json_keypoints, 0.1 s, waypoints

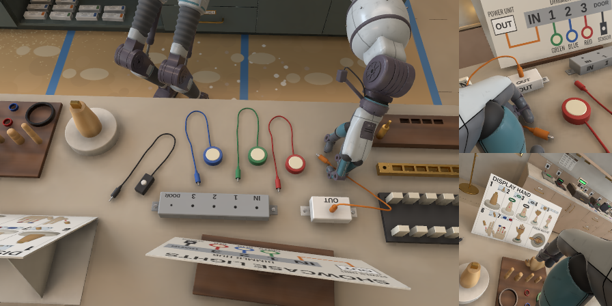R 596 72 322, 0 0 -100, 100 0 0, 119, tips 21 -14 152, 30 130 154, 6 130 155. L 484 805 1, 14 -32 -94, -93 -38 -1, 24, tips 24 -26 134, 25 -87 135, 9 -54 92. Camera 975 750 820, -44 -20 -88, -42 91 0
{"right": {"points": [596.4, 72.3, 442.3, 526.9, 72.3, 322.4, 665.9, 72.3, 322.3], "thumb": [21.3, -13.5, 151.9], "index": [30.0, 129.6, 153.6], "middle": [5.7, 130.2, 154.5]}, "left": {"points": [467.5, 844.3, 113.5, 464.1, 797.1, 1.1, 504.5, 813.6, 1.4], "thumb": [23.6, -26.5, 134.2], "index": [25.1, -87.0, 135.2], "middle": [8.7, -54.0, 92.4]}}

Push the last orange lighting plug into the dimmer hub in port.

{"right": {"points": [596.6, 72.1, 442.0, 526.9, 72.1, 322.1, 665.9, 72.1, 321.9]}, "left": {"points": [471.8, 838.6, 111.5, 465.5, 792.4, -0.9, 504.1, 804.0, -0.6], "thumb": [23.9, -28.9, 133.4], "index": [24.9, -85.9, 135.2], "middle": [8.7, -54.0, 92.5]}}
